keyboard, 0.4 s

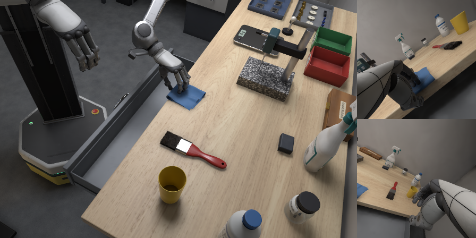R -197 439 534, 16 98 -7, 73 -17 -66, 32, tips 15 27 134, 25 75 135, 6 75 135, -11 75 131. L 50 709 725, 27 94 -23, -79 35 51, 33, tips 15 -27 134, 25 -74 136, 7 -77 136, -11 -75 131. Camera 1618, 7 78 63, 100 -9 0

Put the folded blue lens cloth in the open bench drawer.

L> a1 f2 w1 k3 l4 x3 middle 0 3 -2
